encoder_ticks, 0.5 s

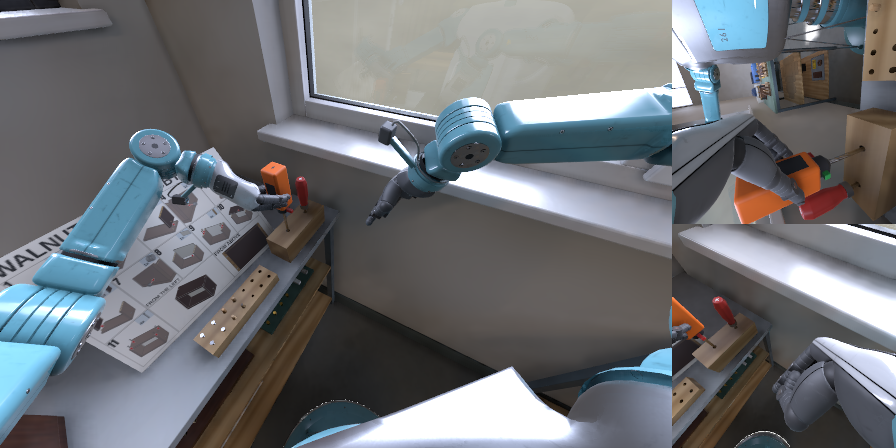R joints 122 62 -113 129 83 -63 118, 435 -177 996, -13 61 -78, 72 -48 -50, 0, tips 21 44 80, 17 48 125, 6 43 74. L joints 68 15 -40 68 99 -84 -128, 570 4 987, 43 -66 -61, 85 53 2, 38, tips 8 -11 127, 19 -66 129, 2 -63 133. Torso joints 278. Base. Head -16 48. Camera 156 -22 1332, 64 -18 -74, -27 -96 0
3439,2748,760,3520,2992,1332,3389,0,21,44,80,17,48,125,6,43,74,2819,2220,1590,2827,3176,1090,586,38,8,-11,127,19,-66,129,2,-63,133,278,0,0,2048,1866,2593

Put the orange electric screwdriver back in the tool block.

3439,2748,760,3521,2992,1332,3389,0,21,45,80,17,48,125,6,43,74,2775,2214,1585,2800,3159,1110,526,23,9,-30,127,19,-57,128,3,-52,130,278,0,0,2048,1865,2592
